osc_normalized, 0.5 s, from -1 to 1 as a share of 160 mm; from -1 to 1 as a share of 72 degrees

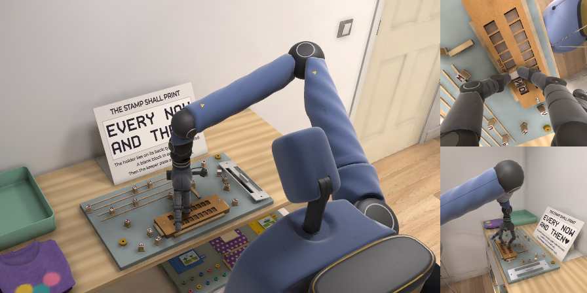R 643 -9 66, -5 -1 -100, -88 47 4, 64, tips 0 -16 176, 15 16 178, -15 126 155. Base. Camera -499 650 1310, 66 -46 -60, -54 -84 6

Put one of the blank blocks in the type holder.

[0.000, 0.001, -0.017, 0.000, 0.000, 0.000, 0.35, 0.000, -0.043, 0.010, 0.000, 0.050, 0.003, 0.000, 0.000, 0.000, 0.000, 0.000, 0.000]
